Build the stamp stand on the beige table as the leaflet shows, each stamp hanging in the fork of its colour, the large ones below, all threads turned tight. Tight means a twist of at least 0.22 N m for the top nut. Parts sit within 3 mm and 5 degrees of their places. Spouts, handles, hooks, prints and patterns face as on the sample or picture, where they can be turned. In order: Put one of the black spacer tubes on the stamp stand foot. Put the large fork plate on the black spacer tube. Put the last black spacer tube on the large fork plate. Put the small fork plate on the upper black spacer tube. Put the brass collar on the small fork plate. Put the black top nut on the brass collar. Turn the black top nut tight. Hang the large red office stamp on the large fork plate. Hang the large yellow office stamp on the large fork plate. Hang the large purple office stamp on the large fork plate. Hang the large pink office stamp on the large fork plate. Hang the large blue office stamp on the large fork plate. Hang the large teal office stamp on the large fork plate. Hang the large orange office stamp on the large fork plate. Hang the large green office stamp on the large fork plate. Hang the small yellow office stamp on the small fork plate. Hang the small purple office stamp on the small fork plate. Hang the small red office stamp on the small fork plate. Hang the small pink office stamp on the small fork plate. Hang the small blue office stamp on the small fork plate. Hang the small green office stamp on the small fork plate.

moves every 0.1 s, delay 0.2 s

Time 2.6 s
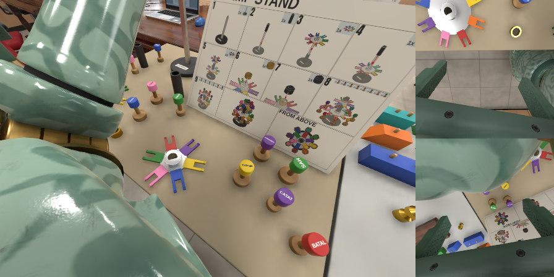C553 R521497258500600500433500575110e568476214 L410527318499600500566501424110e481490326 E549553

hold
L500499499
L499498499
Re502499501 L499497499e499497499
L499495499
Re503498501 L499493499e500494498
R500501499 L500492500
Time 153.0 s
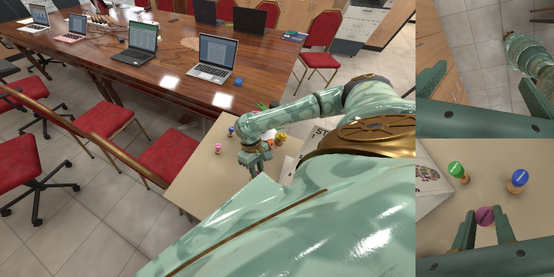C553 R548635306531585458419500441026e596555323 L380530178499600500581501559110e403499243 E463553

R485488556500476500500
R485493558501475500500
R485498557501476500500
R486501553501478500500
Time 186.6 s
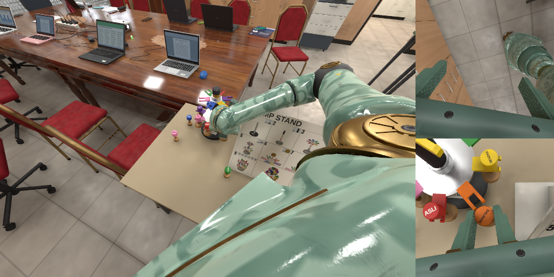C553 R518627355511585552598500480026e580554334 L380529178499600500581501559110e403499242 E463553

hold
R498500507
R496500513
R495501516
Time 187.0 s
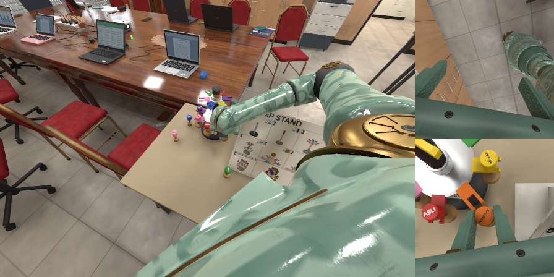C553 R519627355511585552598500480026e580554333 L380529178499600500581501559110e403499242 E463553

R495501517
R496502513
R497502508
R499503504
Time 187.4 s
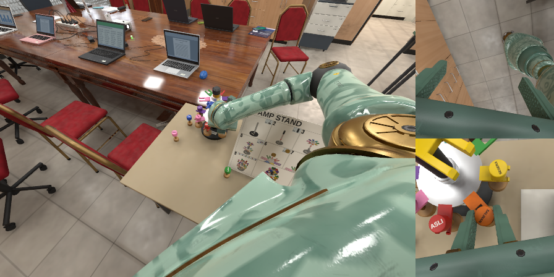C553 R517628362511585552598500479026e578554334 L380529178499600500581501559110e403499242 E463553

R500504501
R500503500
hold
hold
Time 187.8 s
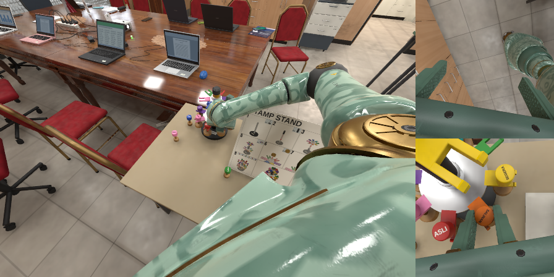C553 R516630364511585552598500479026e577554335 L380529178499600500581501559110e403499242 E463553

R500501500500500500514
hold
hold
R501499499
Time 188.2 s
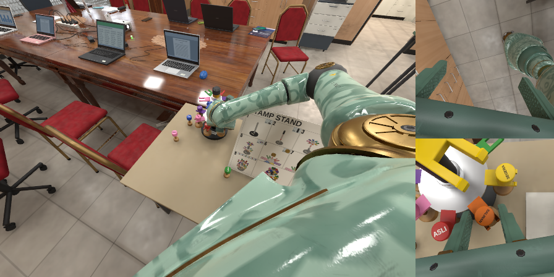C553 R516630364511585552598500479040e577555335 L380529178499600500581501559110e403499242 E463553

R500497498
R500494496
R499489492500501501500
R499483485499503502500
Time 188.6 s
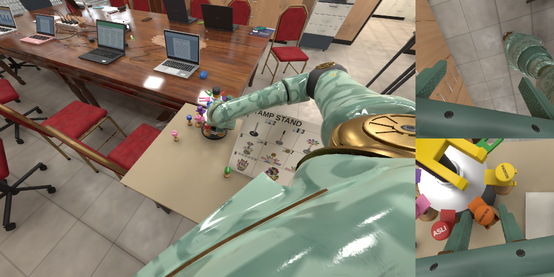C553 R516629364511585552598500480040e577555335 L380529178499600500581501559110e403499242 E463553

R502480475497509504500
R505480464495517507500
R511485457492524510508
R519491455491529511500
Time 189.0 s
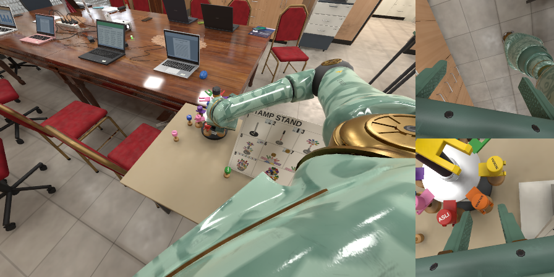C553 R516622356512587548596504471040e579552334 L380529178499600500581501559110e403499242 E463553

R527498458490532511500
R535504464490533510500
R540507467490534508500
R541508469490535506500
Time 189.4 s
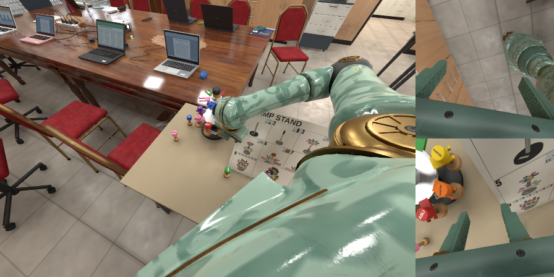C553 R525619338514594532574511433048e585550332 L380529178500600500581501559110e403499242 E463553

R541508469491535505503
R541507470491535503500
R541507470491535501500
R541507470491535499500
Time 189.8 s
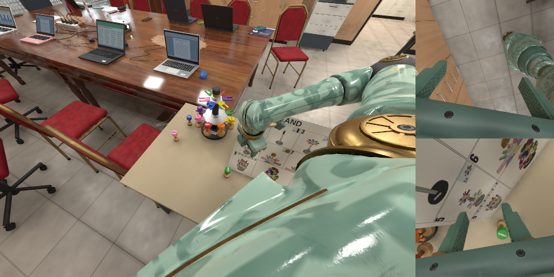C553 R542623325516598511531506405051e600545322 L380529178500600500581501559110e403499242 E463553

R541507470492534498500
R541507470492534496500
R541507469492534494500
R540508469492534492500e514487476
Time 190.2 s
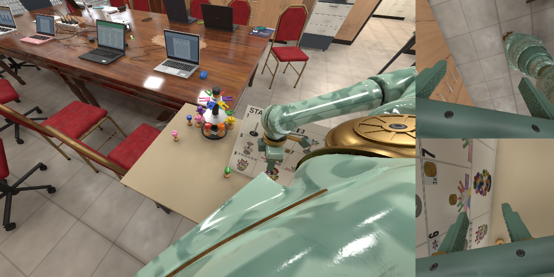C553 R559626312518598490480494402051e611537310 L380529178499600500581501559110e403499242 E463553

R540510467492533491500e511490478
R540512464492532489500e508491483
R540513462492531487500
R537513463493530487500
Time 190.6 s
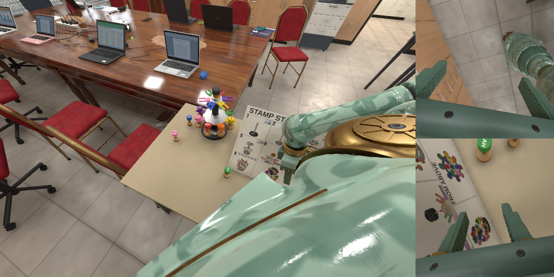C553 R576630299519593470435489425051e618532299 L380530178499600500581501559110e403499242 E463553

R532511469494525488500
R522507478496517491500
R512504488498509495500
hold
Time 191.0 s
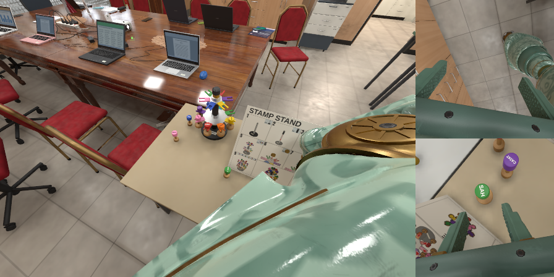C553 R591636284520586453409498458051e619528296 L380530178499600500581501559110e403499242 E463553

R501500499
R500499500500500500500
hold
R501503498
R501510493
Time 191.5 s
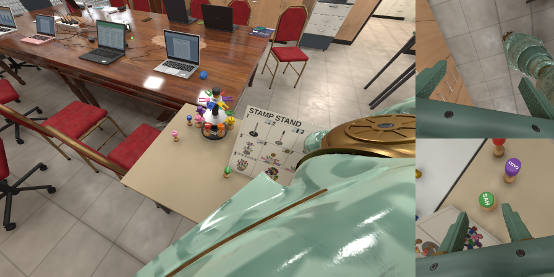C553 R593636282520585451407500463051e619528296 L380530178499600500581501559110e403499242 E463553

R502517488
R505522484
R505521485
R503514490
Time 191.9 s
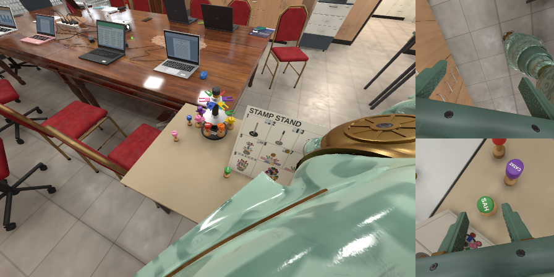C553 R594642279520585451407500462051e618530299 L380530178499600500581501559110e403499242 E463553

R501507495
hold
hold
hold
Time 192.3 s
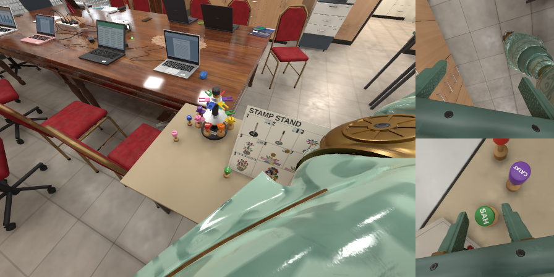C553 R595647275520585451407500462051e616535303 L380530178499600500581501559110e403499242 E463553

R500500500500500500465
hold
hold
hold
hold
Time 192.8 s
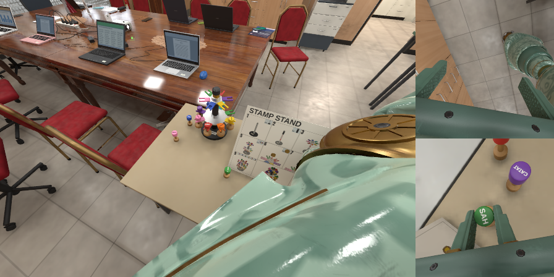C553 R595647275520585451407500462026e616535303 L380530178499600500581501559110e403499242 E463553

hold
R500495500
R500489501e502491495
R499477502500501500500
R497467505500502500500
R491462516500505500500
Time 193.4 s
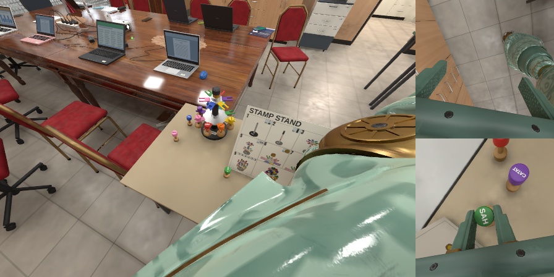C553 R595644275520585451407500463026e616533302 L380530178499600500581501559110e403499242 E463553

R485461527499509500500
R477463535499513500500e503488487
R470465539500516500500
R464467537500517500500
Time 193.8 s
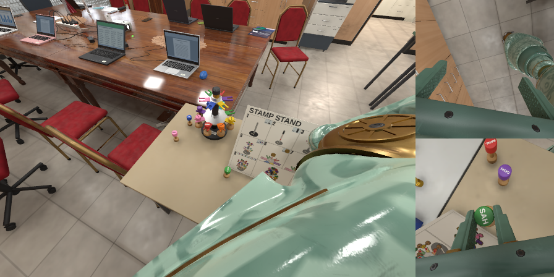C553 R590628284515585449404500472026e619522294 L380530178499600500581501559110e403499243 E463553

R459468535500519500500
R456469535500520500500e497506511
R455470534499520501500e496509513
R455469534500520501500e494510516
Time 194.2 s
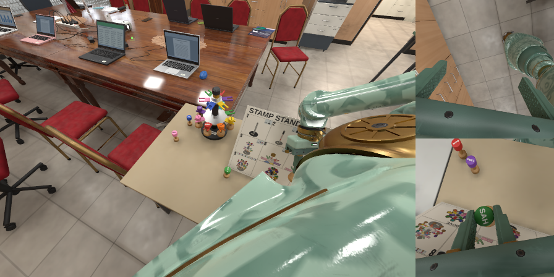C553 R575614299502585448400501497026e618520294 L380530178499600500581501559110e403499242 E463553

R455469534500520501500e492511518
R455469535500520501500e492512519
R455469535500520501500e490516521
R455469535500520501500
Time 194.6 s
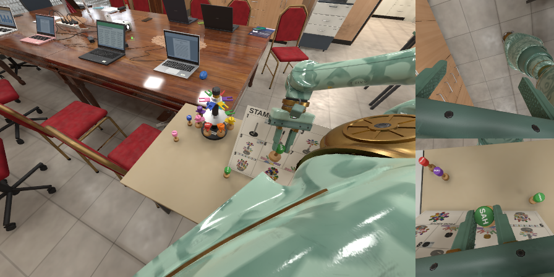C553 R556601314487585449403500526026e616524300 L380530178499600500581501559110e403499242 E463553

R455469535500519501500
R455469535500520501500
R455469535500520500500
R456470535500520500500
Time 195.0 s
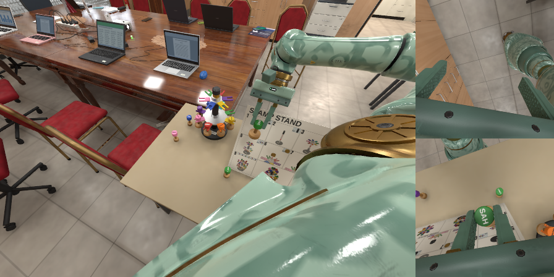C553 R537587329473585455414500552026e611531309 L380529178499600500581501559110e403499242 E463553

R460472536501519501500
R475483539501519501500
R491495542501520501500
R510510546501520500500
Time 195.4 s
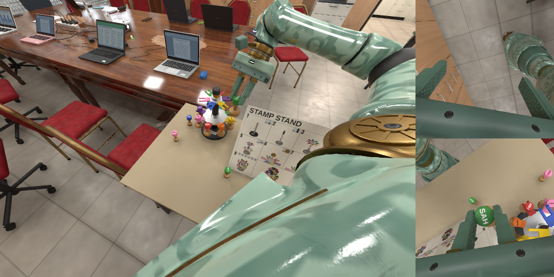C553 R520575344461585464432500574026e601540321 L380529178499600500581501559110e403499242 E463553

R524520549501519500500
R530525550501519500500
R531526550501519500500
R532527550501520499500
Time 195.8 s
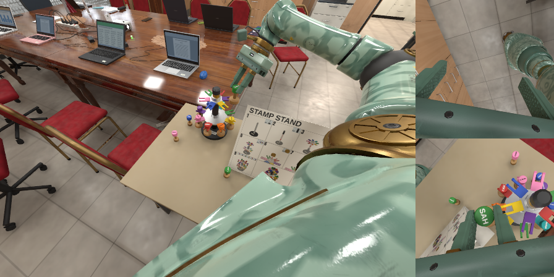C553 R525580364452584476456500590026e599542323 L380529178499600500581501559110e403499242 E463553

R533527550501520499500e494505505
R533526550501519499500e490506507
R532526550502519499500
R526530543502518499500
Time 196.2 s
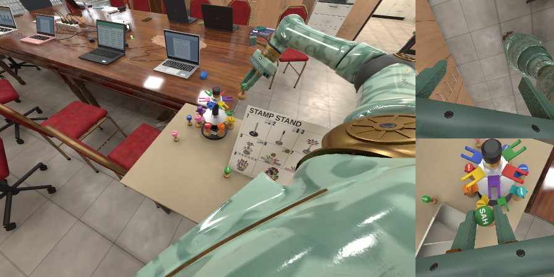C553 R538591385447584490482501598026e598545324 L380530178499600500581501559110e403499242 E463553

R518534532501516499500
R503541513501513499500
R489546496501510499500
R482549486501508499500
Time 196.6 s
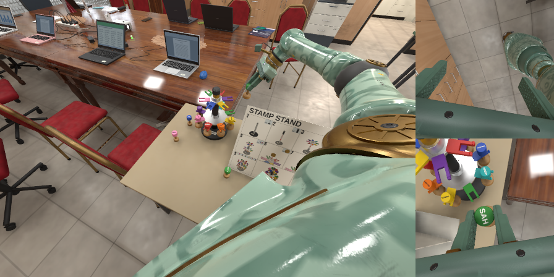C553 R546604400446584503507501600026e591550328 L380530178500600500581501559110e403499242 E463553

R480546483501507500500
R484537485501505500500
R490523490500503500500
R495510495
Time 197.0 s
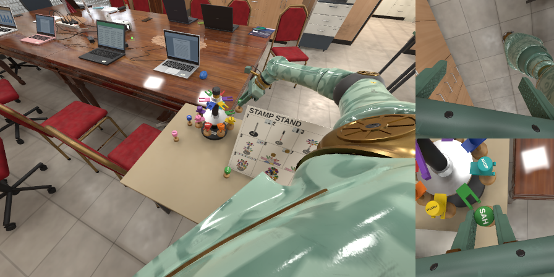C553 R538624395448585510519500598026e593555325 L380530178499600500581501559110e403499242 E463553

R499503498
hold
hold
R494500498
R487501497
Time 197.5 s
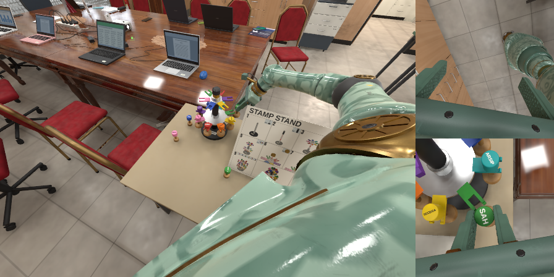C553 R537628393448585511521501598026e593557325 L380530178499600500581501559110e403499242 E463553

R483501495
R484501495
R487501495
R491502497
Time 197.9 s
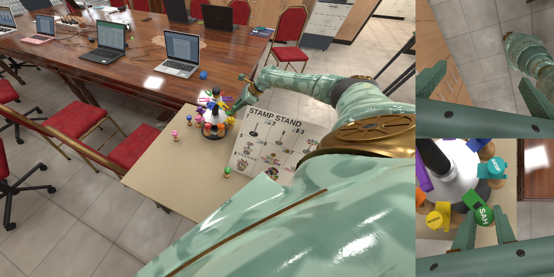C553 R532629392448585510521500598026e592558325 L380530178499600500581501559110e403499242 E463553

R496504498
R499505499
hold
hold
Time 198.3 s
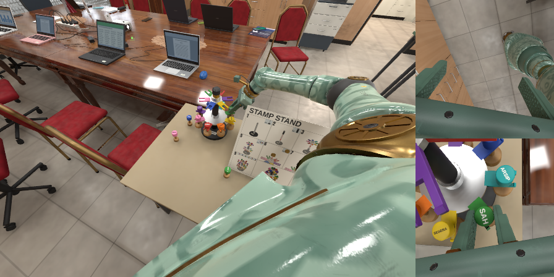C553 R528630391448585511521500598026e591559326 L380530178499600500581501559110e403499242 E463553

hold
hold
R500500500501500500514
hold
R500500499500500500500
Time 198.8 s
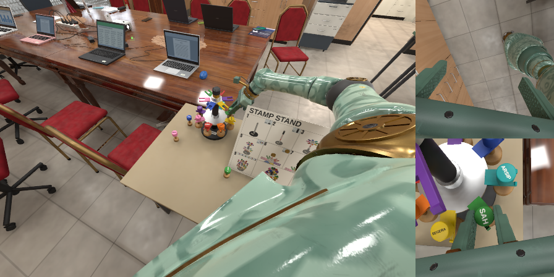C553 R528631391448585511521500598026e591559326 L380530178499600500581501559110e403499242 E463553

hold
R500499500
R502496500
R506491499500500500503
R512486496500499499500
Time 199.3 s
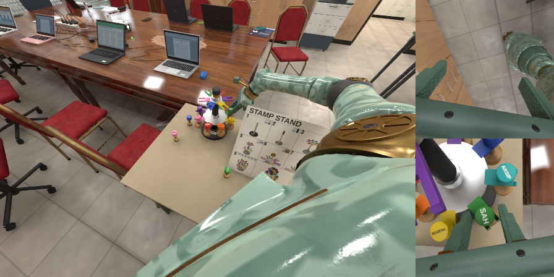C553 R528631391448585511521500598040e591559326 L380530178499600500581501559110e403499242 E463553

R520484494501498498505
R533489490502494495500
R545497486503490492500
R554504483504488490500
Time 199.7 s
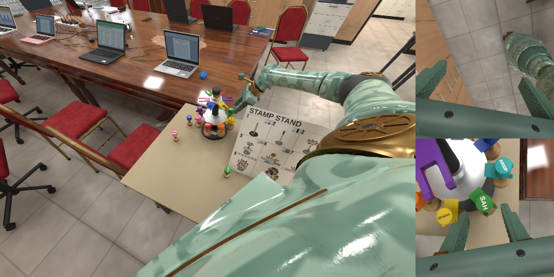C553 R535625389450586511518498598048e595555324 L380530178499600500581501559110e403499242 E463553

R557507481504486489500
R559507481504485488500
R560507481503485488500
R560508480502485489500
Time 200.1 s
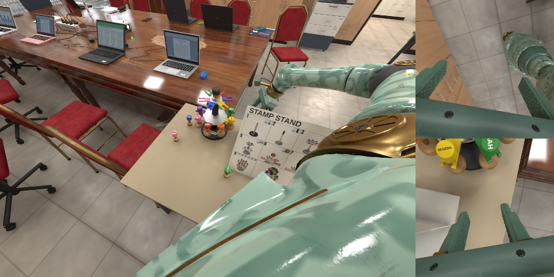C553 R557627382461592508499491600048e604546318 L380530178499600500581501559110e403499242 E463553

R559508481502484489500
R560508481501484489500
R560508481501485488500
R560507481501484488500
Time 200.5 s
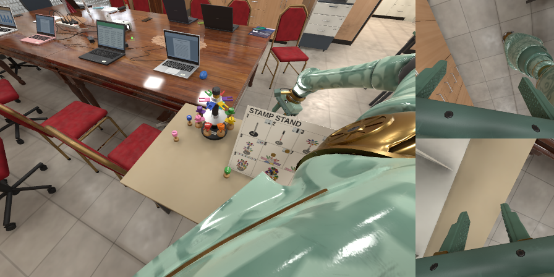C553 R583631374475597505475489596048e609536313 L380530178499600500581501559110e403499242 E463553

R560507481500484489500
R557507481499485490500
R554506483499486490500
R541504487499489492500
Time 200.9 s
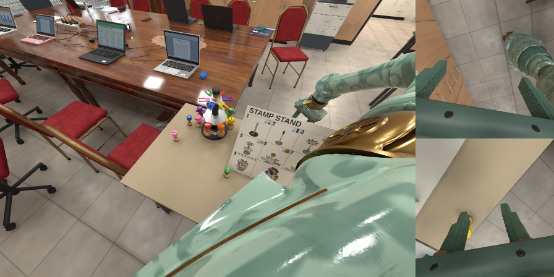C553 R608634366490600501452494588048e610531311 L380530178499600500581501559110e403499242 E463553

R526502491499493495500
R512501496500496497500
hold
hold
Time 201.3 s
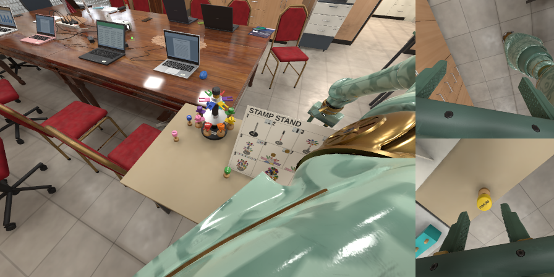C553 R623636361499600500440500580048e611530310 L380530178499600500581501559110e403499242 E463553

hold
R500507500
R499516500
R499525500
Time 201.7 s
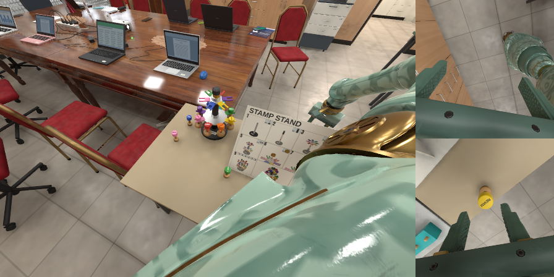C553 R624636361500600500440500580048e611530310 L380530178499600500581501559110e403499242 E463553

R499527501
R499521501
R500512500
hold
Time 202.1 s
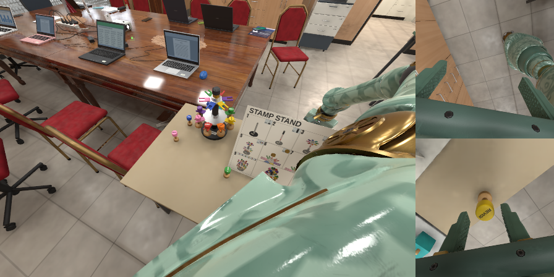C553 R623646361500600500440500580048e610538312 L380530178499600500581501559110e403499242 E463553

R500501500
R500500500
R500500500500500500468
hold
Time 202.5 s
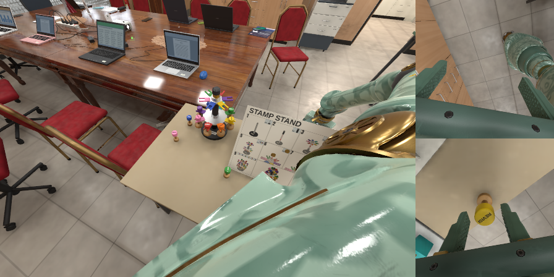C553 R623648361500600500440500580048e609541313 L380530178499600500581501559110e403499242 E463553

hold
hold
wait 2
R500495499
R499490500
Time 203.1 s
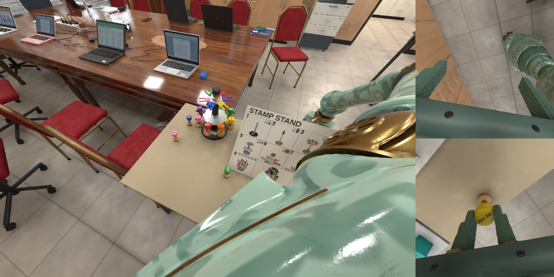C553 R623648361500600500440500580026e609541313 L380530178499600500581501559110e403499242 E463553

R498480501
R494471503
R483473510
R470481517500499501500
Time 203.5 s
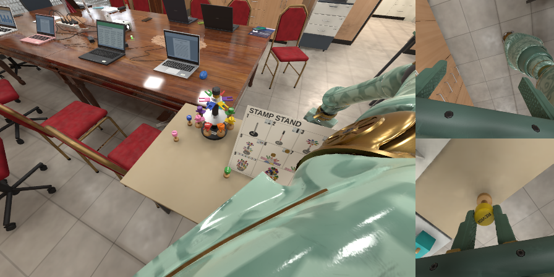C553 R623642362500600500440500580026e610537312 L380530178499600500581501559110e403499242 E463553

R458487520500497501500
R451488518500497500500
R447484511500497500500
R446479505500497500500
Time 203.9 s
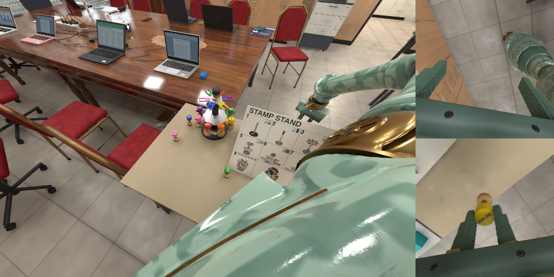C553 R609635369500600500438500578026e610533312 L380530178499600500581501559110e403499242 E463553

R446476502500497500500
R445476501500497501500
R446476501500498501500
R446476501499498501500
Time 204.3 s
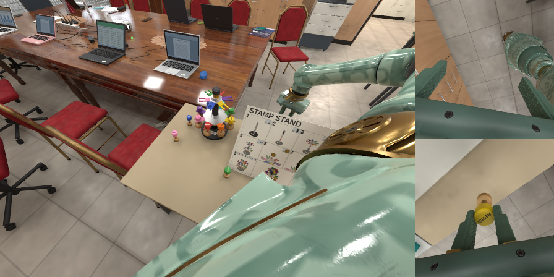C553 R586626371501600500434500575026e609533313 L380530178499600500581501559110e403499242 E463553

R446476501499497500500
R446476501500497500500
R447476501500497500500e482522517
R446476501500497501500
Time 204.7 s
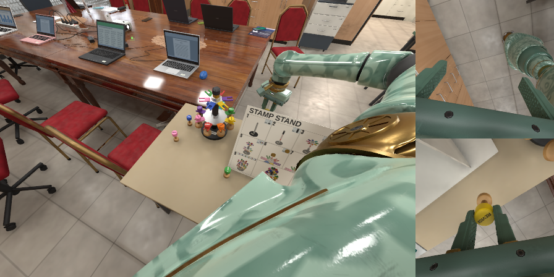C553 R563615372500600500431500572026e607539316 L380530178499600500581501559110e403499242 E463553

R446478498500497501500
R447482493500498500500
R449488487500498500500
R453494482500497500500
